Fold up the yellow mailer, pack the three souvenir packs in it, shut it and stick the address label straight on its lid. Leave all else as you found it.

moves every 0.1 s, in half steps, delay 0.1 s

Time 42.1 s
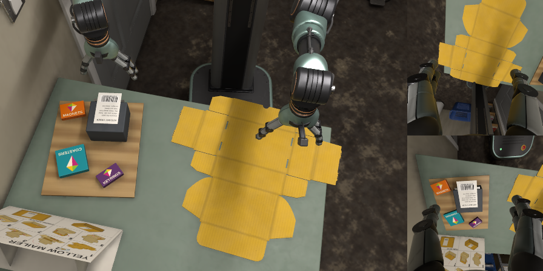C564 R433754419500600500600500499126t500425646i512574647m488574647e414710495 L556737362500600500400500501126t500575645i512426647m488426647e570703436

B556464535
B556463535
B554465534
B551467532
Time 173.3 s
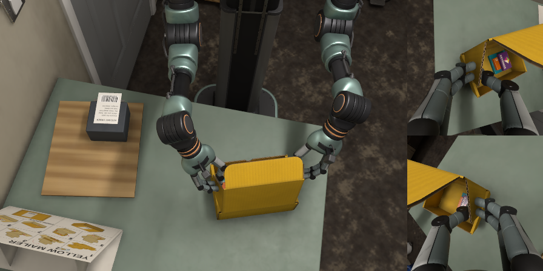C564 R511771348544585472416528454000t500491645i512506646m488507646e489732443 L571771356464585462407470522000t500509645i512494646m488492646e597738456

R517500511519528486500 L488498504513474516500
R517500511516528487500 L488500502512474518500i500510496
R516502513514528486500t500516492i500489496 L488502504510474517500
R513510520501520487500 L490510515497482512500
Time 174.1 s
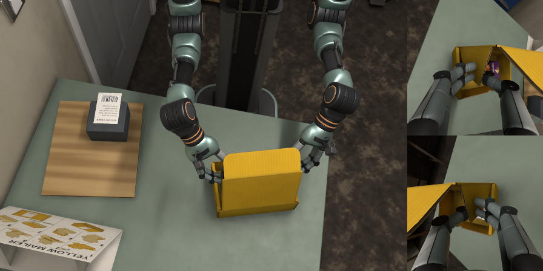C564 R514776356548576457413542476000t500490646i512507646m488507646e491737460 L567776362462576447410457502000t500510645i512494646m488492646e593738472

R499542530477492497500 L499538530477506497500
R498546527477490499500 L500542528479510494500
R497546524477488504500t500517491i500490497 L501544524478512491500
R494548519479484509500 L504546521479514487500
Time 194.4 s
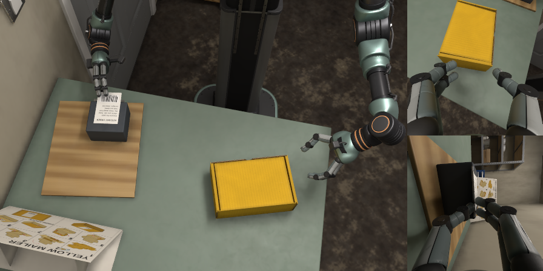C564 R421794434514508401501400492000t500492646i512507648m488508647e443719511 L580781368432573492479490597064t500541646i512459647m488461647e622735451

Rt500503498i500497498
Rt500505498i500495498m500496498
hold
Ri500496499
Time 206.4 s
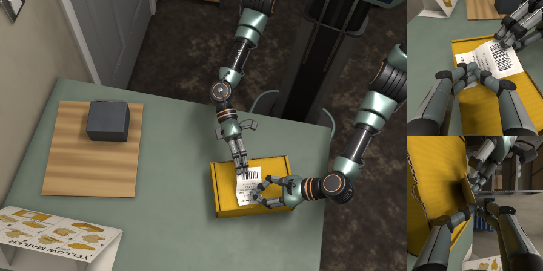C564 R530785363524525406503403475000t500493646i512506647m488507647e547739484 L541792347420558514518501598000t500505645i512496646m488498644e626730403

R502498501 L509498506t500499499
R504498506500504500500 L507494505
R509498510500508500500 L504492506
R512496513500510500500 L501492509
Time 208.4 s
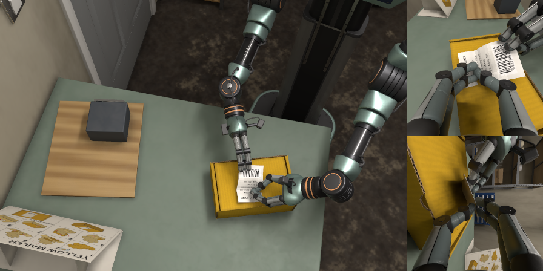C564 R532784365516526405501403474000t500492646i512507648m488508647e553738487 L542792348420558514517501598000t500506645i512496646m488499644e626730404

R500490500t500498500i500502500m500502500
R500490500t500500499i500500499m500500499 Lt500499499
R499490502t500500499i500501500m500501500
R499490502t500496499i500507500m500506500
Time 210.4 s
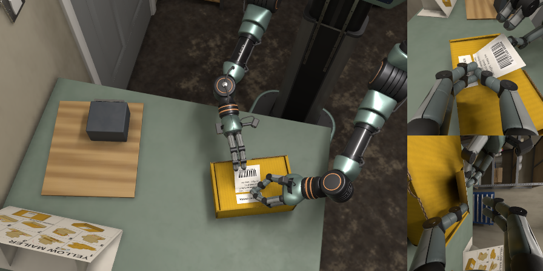C564 R528782365516526405501403474026t500478646i512521647m488521647e550739488 L541792348420558514517500598000t500507644i512496646m488499643e626730405

R495500502 Lt500499500
R488500502
R483498500
R481496499t500503498
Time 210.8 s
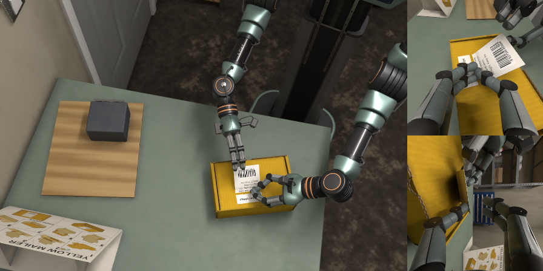C564 R526782365516526405501403474026t500478646i512521647m488521647e548739487 L541792349420558514517500598000t500507645i512496646m488499643e626730405

R480496501t500503498
R478498500t500503498
R482492508 Lt500500499
R489488517t500499500
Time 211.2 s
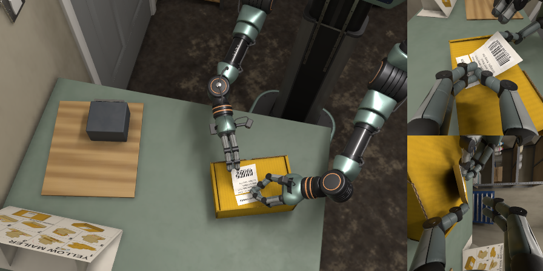C564 R522781365516526405501403474024t500480644i512521647m488521647e546739488 L541792349420558514518500598000t500507644i512496646m488499643e626730405

R492484525t500498501
R495480528
R498484521
R501492509
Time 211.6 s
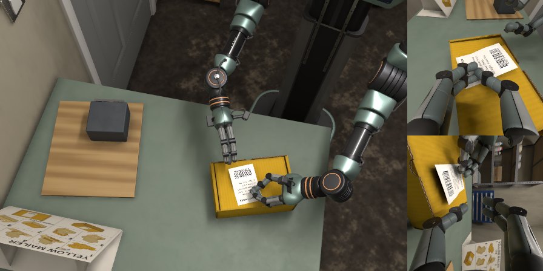C564 R521778370516526405501403474026t500478645i512521647m488521647e545738494 L541792349420558514518500598000t500507644i512497646m488499643e626730404

Lt500499500
hold
hold
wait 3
R501500498
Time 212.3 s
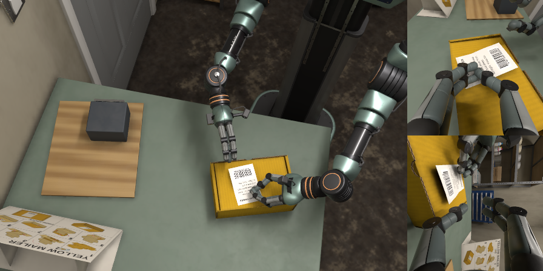C564 R521778370516526405501403474026t500478645i512521647m488521647e545738494 L541792349420558514518500598000t500507644i512497646m488499643e626730404

hold
hold
R502500501
R502506501507488503500
R502514501514476508500
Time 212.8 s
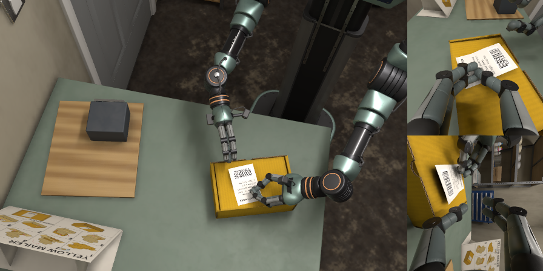C564 R521778370517526405501404474026t500478645i512521647m488521647e544738493 L541792349420558514518500598000t500507644i512497646m488499643e626730404

R500516500518472509500
R500516500520470508500
R501514498520470508500
R501516498518474509500
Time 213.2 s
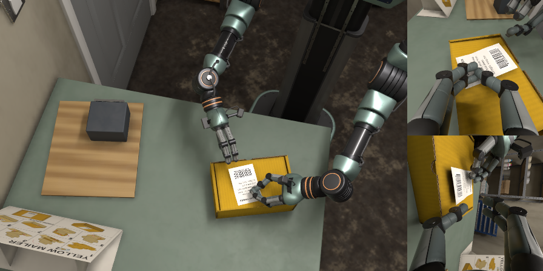C564 R521782370534540415514408463026t500478645i512521647m488521647e535739488 L541792349420558514517500598000t500507644i512497646m488499643e626730405

R503518499516480509500
R503522497515488506500
R504524495511494505500 Lm500494503
R504522495509500506500
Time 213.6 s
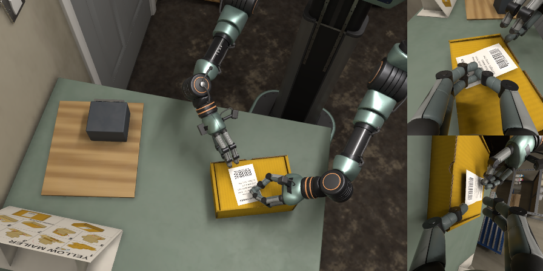C564 R522787370542551425525414455026t500478645i512521647m488521647e533738482 L541792349420558514517500598000t500507644i512497646m488499643e626730405

R506512496
R503502497502500501500
hold
hold
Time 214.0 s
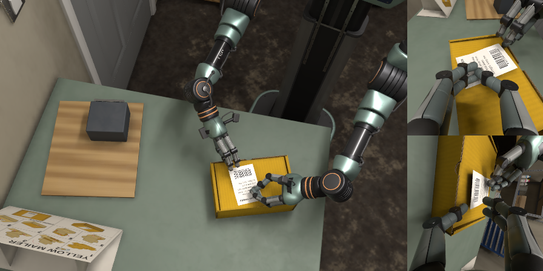C564 R522789370541554427526416453026t500478645i512521647m488521647e534738481 L541792349420558514518500598000t500507644i512497646m488499643e626730405

R503504497
R506508491
R507504488
R509502489t500498501
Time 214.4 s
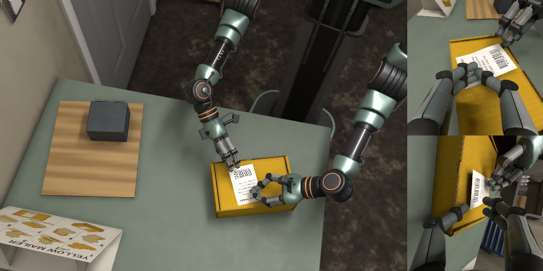C564 R523790369541554427526416453024t500480645i512521647m488521647e534738480 L541792349420558514517500598000t500507644i512497646m488498643e626730405

R509502489
R506502490t500497501
R506498491
R506494491t500496501
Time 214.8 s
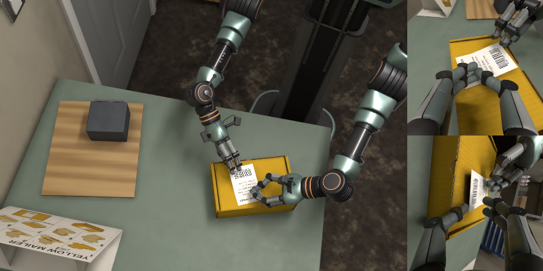C564 R524790367541555427526416452025t500480645i512521647m488521647e535738478 L541792349420558514518500598000t500507644i512497646m488499643e626730404

R506490491
R505486493t500499500 Lm500495503
R506486496t500501500
R506488496
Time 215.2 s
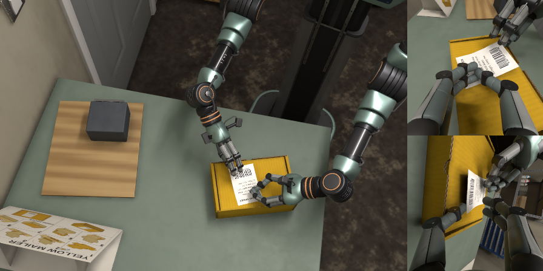C564 R525788365541554427526416452028t500476646i512521647m488521647e536738477 L541792349420558514518500598000t500507644i512497646m488499643e626730405

R504492495
hold
hold
hold
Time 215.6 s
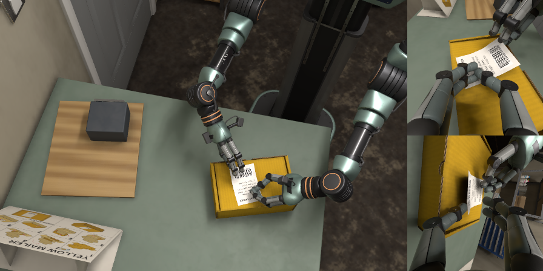C564 R525787365541554427526416452027t500477646i512521647m488521647e536738477 L541792349420558514517500598000t500507644i512497646m488499643e626730405

R503500497
R505500493t500502499i500498499m500498499
R504502495t500505499i500496499m500496499
Rt500504500i500496500m500496500
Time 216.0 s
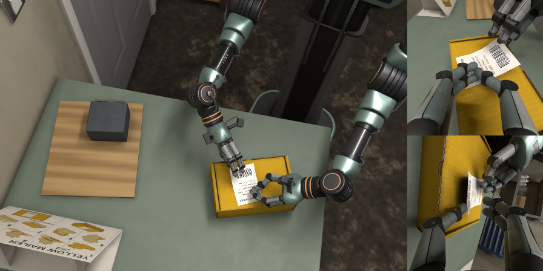C564 R526787364541554427526416453025t500478646i512521647m488520647e536738476 L541792349420558514517500598000t500507644i512497646m488499643e626730405

R499502502t500502500i500498500m500498500
R499502502t500503499i500498499m500497499
R499502502t500502500i500498500m500498500
R499504502t500503499i500498499m500498499
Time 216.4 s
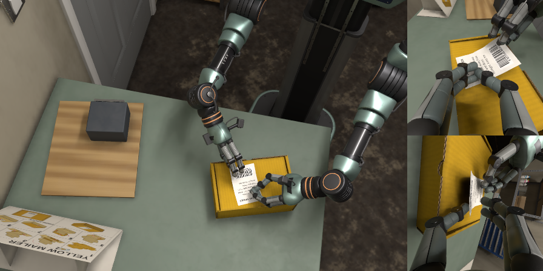C564 R525787364541554427526416453017t500482645i512517646m488517646e536738476 L541792349420558514517500598000t500507644i512497646m488499643e626730405

R501504503t500502501i500498501m500498501
R501502503t500504500i500496500m500496500
R501502503
R499504502t500505500i500495500m500495500
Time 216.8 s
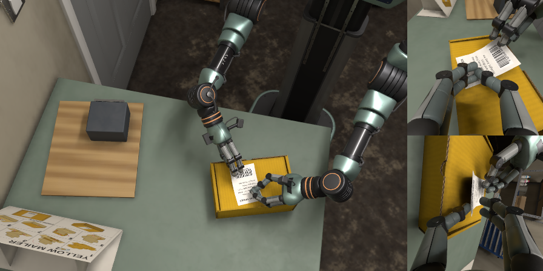C564 R525788365541554427526416453011t500486645i512514646m488514647e536738477 L541792349420558514517500598000t500507644i512497646m488499643e626730405

R500502500t500504500i500496500m500495500
Rt500504500i500496500
Rt500504500i500495500m500495500
Rt500504500i500495500m500495500
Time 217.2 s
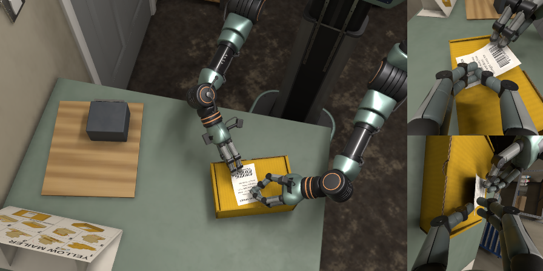C564 R525789365541554427526416452002t500490645i512510646m488509646e536738477 L541792349420558514517500598000t500507644i512497646m488499643e626730405

Rt500504500i500495500
Rt500501499i500499499m500499499
Rt500502498i500499498m500499498
R505500504500504500500t500505498i500497498m500496498
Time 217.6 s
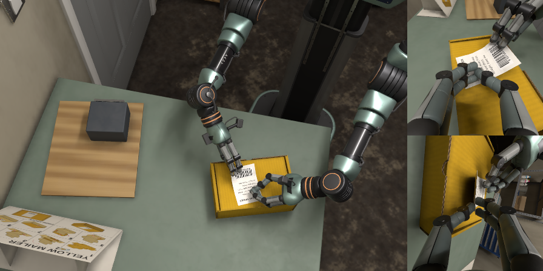C564 R525789365541554427526416453000t500492646i512507647m488507647e536738477 L541792349420558514517500598000t500507644i512497646m488499643e626730405

R508500507500508500500i500497499
R510498508500510500500t500504499
R508498507500512500500
R506500507500512500500
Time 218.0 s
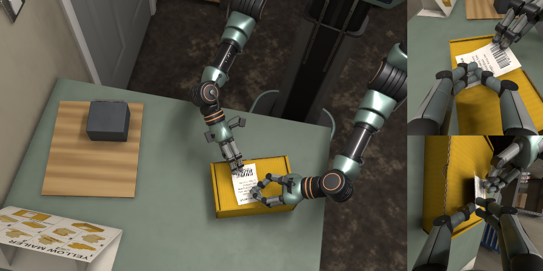C564 R526789366537554424523416451000t500493645i512508647m488506646e540739480 L541792349420558514517500598000t500507644i512497646m488499643e626731405

R507500505500510500500
R509498506500510500500
R509498506500510500500
Ri500495499m500498500
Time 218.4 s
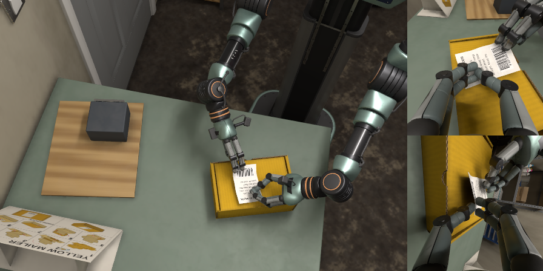C564 R528789367530554422519416449000t500492646i512508647m488506646e544739483 L541792349420558514518500598000t500507644i512497646m488499643e626730405

hold
R501500503
hold
L509514506
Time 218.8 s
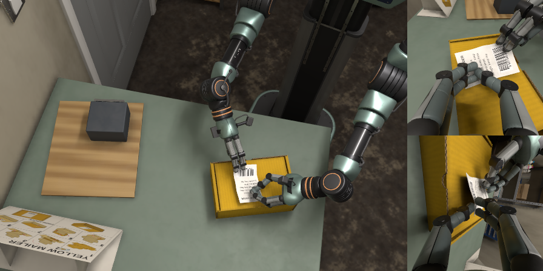C564 R528789367529554421518416449000t500492646i512507647m488506647e545739483 L541792349420558514518500598000t500507644i512497646m488499643e626730405

L507506505
L506498507
L503490503
L499484502
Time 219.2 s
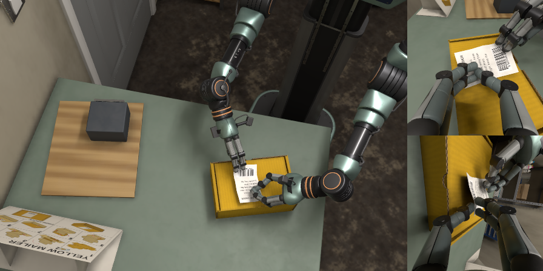C564 R528789367529554421518416449000t500492646i512507647m488506647e545739483 L542791349420559514518500598000t500507644i512497646m488497645e626731406

L497486501t500497499i500502499m500501500
Lt500491496i500507497m500507497
Lt500486493i500510495m500511495
Lt500493497i500506498m500506498
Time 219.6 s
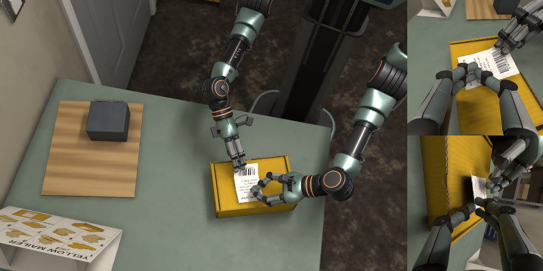C564 R528789367529554421518416449000t500492646i512506647m488507647e545739483 L541790349420559514518500598000t500505643i512498646m488496645e626731406

R500500500501502498500 Lt500501501i500499500m500499501
R501500503503508488500 Lt500502501
R504500506504514480500
R503506508502510484500
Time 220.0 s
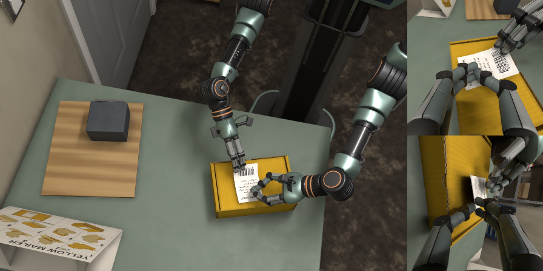C564 R528789368529554421511416447000t500492646i512506647m488507647e545739484 L541790349420559514518500598000t500505644i512496646m488496646e626731406

R502508505
R500510504 Li500501500
R500510504
Lm500501500
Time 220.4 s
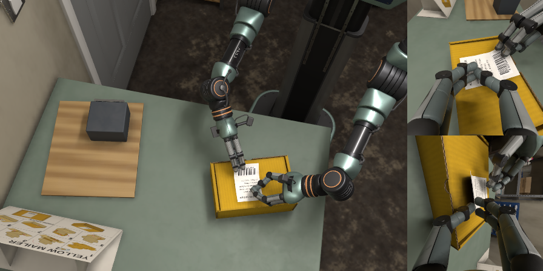C564 R528791369530552420505416446000t500492646i512506647m488507647e544739484 L541790349420559514518500598000t500506644i512496646m488496646e626731406

Lt500499500
hold
Lm500501499
hold
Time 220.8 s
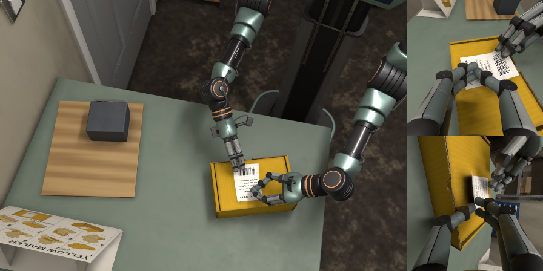C564 R528791369530552420505416446000t500492646i512506647m488507647e544739484 L541790349420559514518500598000t500505644i512497646m488496646e626731406

hold
hold
R501498503
Lt500499500
hold
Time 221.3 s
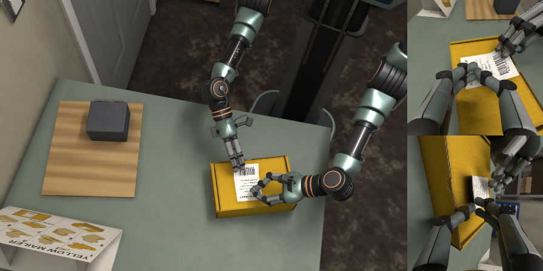C564 R528791369530552420505416446000t500492646i512506647m488507647e544739485 L541790349420559514518500598000t500505644i512496646m488496646e626731406

hold
L504506502
L504514502499502502500
L504518502
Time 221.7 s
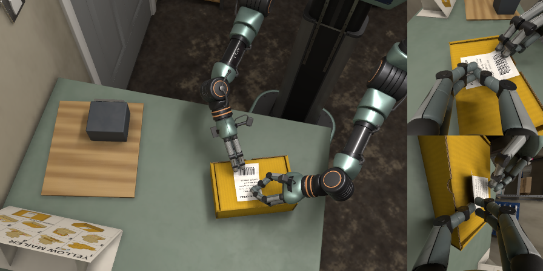C564 R528791369530552420505416446000t500492646i512506647m488507647e544739485 L542791349420559515518500598000t500505644i512496646m488496646e626731405

L504516500501502503500
L506518502m500500501
L505514504
L504502506
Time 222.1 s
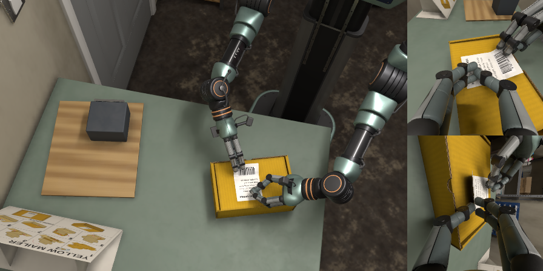C564 R528791369529552420505416447000t500492646i512506647m488507647e544739484 L541792348419557516519500598000t500506645i512496646m488499644e626730403

L500490504
L486486503501498503500
L470484501501498507500
L461492499501498509500
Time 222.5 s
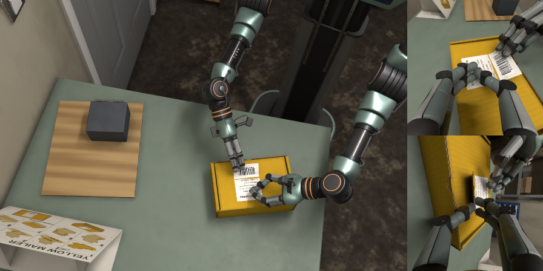C564 R528792369530553420505416446000t500492646i512506647m488507647e544739485 L539790349419556515518500598000t500505645i512496646m488497646e625730404

L458496498500498511500
L468506500501498509500
L481512499
L491518501
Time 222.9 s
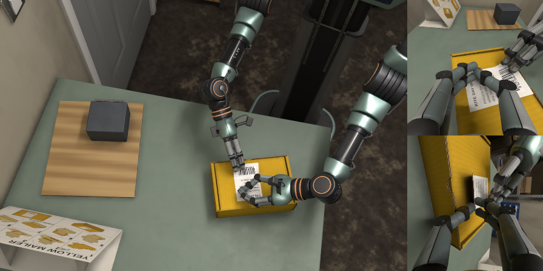C564 R528792369530552420505416446000t500492646i512506647m488507647e544739485 L531791348415551515517500598000t500505645i512496646m488497646e620726399

L499518502
L504518506500500500500
L505514509
L507502509
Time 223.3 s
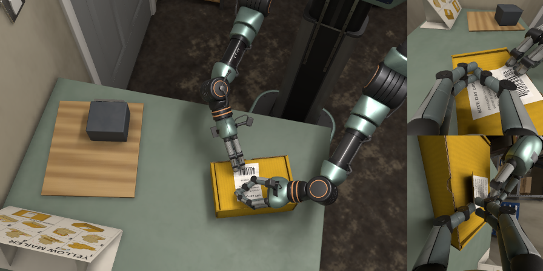C564 R528791369529552420505416447000t500492646i512506647m488507647e544739484 L530792347414549514517501599000t500506645i512496646m488499644e619724396

Ri500498498m500496498 L506488513502502496500
L503484525501512498500
L500488537500520500500
L499500534500518500500
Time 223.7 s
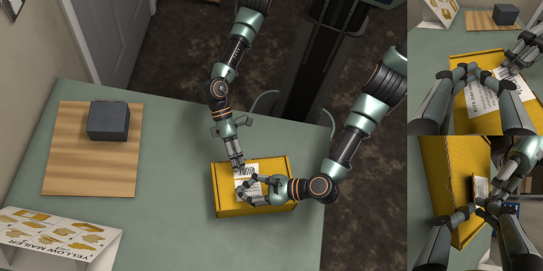C564 R528792369530552420505416446000t500492645i512507647m488506647e544739485 L530790351416550520523500597000t500505645i512496646m488497646e619726400

L500510526500514500500
L500516515t500498499
L502520505
L505518504
